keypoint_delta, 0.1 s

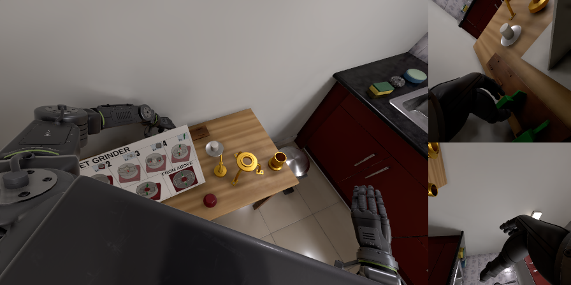R 400 477 90, 69 40 61, -38 -51 77, 81, tips 13 -10 103, 18 89 104, 3 90 105, -11 90 102, -24 88 86. L -236 717 484, -22 97 6, -91 -18 -38, 28, tips 13 -19 105, 20 -60 105, 5 -60 105, -8 -34 56, -18 -33 50. Base. Head 19 59. Camera 781, 0 86 51, 100 0 0

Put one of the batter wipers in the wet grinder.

R500500500t500500500i500500500r500500500 L500501500504500502496498499t500497500i500502500m500502500r500500500l500500499 B500500500 E500499
